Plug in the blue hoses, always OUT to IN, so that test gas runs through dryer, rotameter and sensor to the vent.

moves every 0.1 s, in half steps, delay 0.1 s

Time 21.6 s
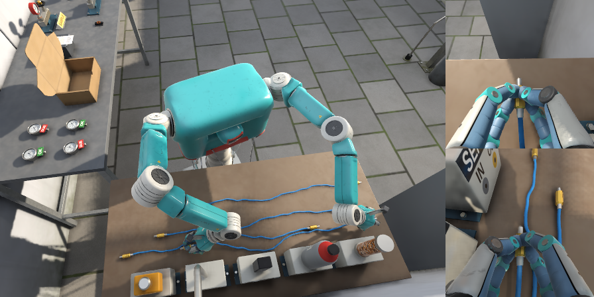C560 R469745288428565475521554582007t500497622i507500623m500517623r485500622e450671319 L641744312576565504550446432007t500505622i506500623m500484622r484500622e606688380

R545474522498450501500e513466520 L474478511497554499500m499515492r516501492
R547480517498444501500m501483491r513501494 L472482506499562498500t500489493i481500487m499517490r518501490
R548484514496440502500m501483491r513501494 L470484502498564496500t500488492i479500485m499519489r520501489
R548486514496438502500m501483491r513501493 L470486502497564497500t500486491i477500483m499521487r522501487
R549484513496440502500m501483491r513501493 L471486504497566499500m499521487r522501487
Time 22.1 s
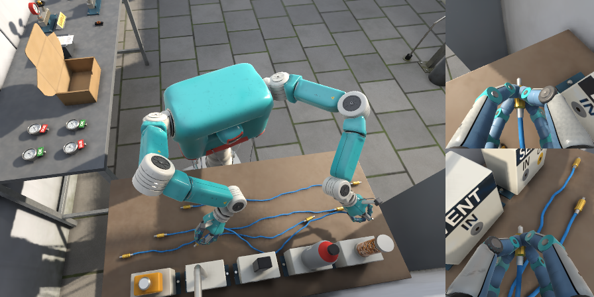C560 R482740292449563441477556580007t500497622i507500623m500517623r484500622e452663323 L634740313568563462506444417007t500504621i506500623m500484622r484500622e619676396

R554484513498442501500m501483491r513501493 L470486502499564498500m499521487r522501487
R566486515498444501500m501483491r513501493 L465484500498560496500m499521487r522501487e528486553
R580486517498448501500m501483491r513501493 L455484498498556496500t500492495i483500489m499515492r515502492e520486546
R598486520498452501500m501483491r513501493 L448486497499552498500m498515492r515502492e515492535
R610486522498456501500m501483491r513501493 L444488496497546499500m498515492r515502492e511496526
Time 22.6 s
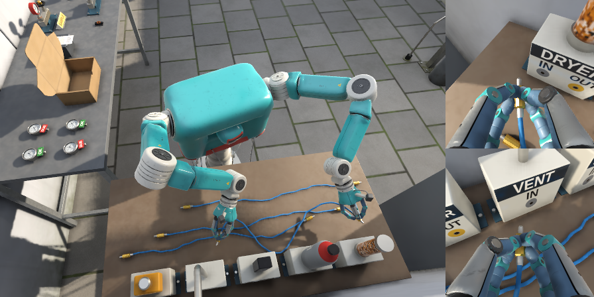C560 R503737295483561423440556557007t500497622i507500623m500517623r484500622e456660327 L622737312539561431461443427007t500505621i506500623m500484622r484500622e626672410

R616486521497458499500m501483490r513501493 L438486494497546499500m498515492r516502492
R612490521497458499500m501483491r513501494e549506518 L438488494499544498500m498515492r516502492
R594502515498464501500m501483491r513501494 L448500492499538498500m498515492r516502492
R573516507498472501500m501483491r513501493 L463518490499530498500m498515493r516502492
R545536498498484501500m501483491r513502493 L479538487500518500500m498515493r516502492
